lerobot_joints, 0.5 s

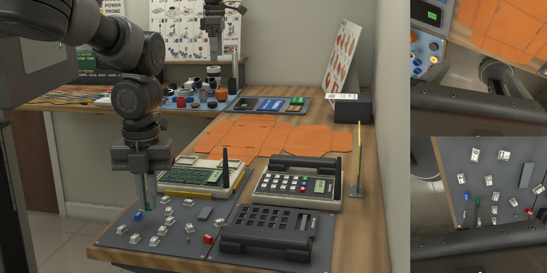R joints 102 38 -122 120 -64 -4 -104, 442 -274 849, 0 0 -100, 100 4 0, 9. L joints -46 135 44 106 -71 25 143, 494 395 1029, 0 0 -100, 0 -100 0, 110. Torso joints 702. Base. Camera 691 -1047 1240, -16 94 -31, 99 15 -5
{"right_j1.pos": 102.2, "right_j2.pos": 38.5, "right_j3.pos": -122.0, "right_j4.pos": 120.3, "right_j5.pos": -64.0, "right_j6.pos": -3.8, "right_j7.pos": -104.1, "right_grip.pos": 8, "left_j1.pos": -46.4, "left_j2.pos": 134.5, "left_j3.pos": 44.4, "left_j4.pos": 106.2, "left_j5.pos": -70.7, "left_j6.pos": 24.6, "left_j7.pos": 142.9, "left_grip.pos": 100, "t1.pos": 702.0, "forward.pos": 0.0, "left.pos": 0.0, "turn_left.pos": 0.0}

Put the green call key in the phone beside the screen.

{"right_j1.pos": 102.8, "right_j2.pos": 22.0, "right_j3.pos": -117.2, "right_j4.pos": 109.6, "right_j5.pos": -65.3, "right_j6.pos": 4.0, "right_j7.pos": -90.9, "right_grip.pos": 6, "left_j1.pos": -46.1, "left_j2.pos": 134.6, "left_j3.pos": 44.5, "left_j4.pos": 106.3, "left_j5.pos": -70.9, "left_j6.pos": 24.8, "left_j7.pos": 143.0, "left_grip.pos": 100, "t1.pos": 699.9, "forward.pos": 0.0, "left.pos": 0.0, "turn_left.pos": 0.0}
